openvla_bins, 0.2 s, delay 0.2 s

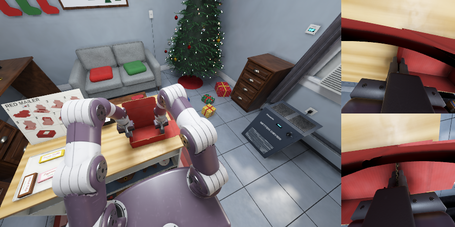R -68 123 864, -2 61 80, 93 -28 23, 7. L -279 147 779, -2 65 76, 95 -22 21, 8. Base. Head -21 49. Camera 1547, 0 -65 -76

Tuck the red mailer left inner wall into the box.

128 128 128 128 128 128 18 128 128 128 127 129 129 22 128 128 128 128 128
